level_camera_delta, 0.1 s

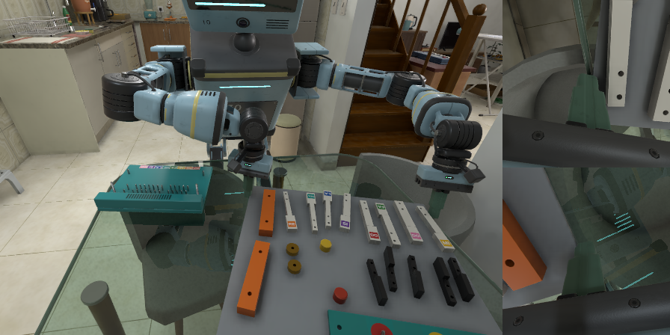R 2 467 578, -5 100 -2, -96 -4 27, 0. L 492 464 503, -3 96 -27, -96 4 26, 0. Base. Camera 479, 1 55 83, 100 -2 0

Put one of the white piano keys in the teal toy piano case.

R516504537502502496500 L480502515502507505501 B500500500
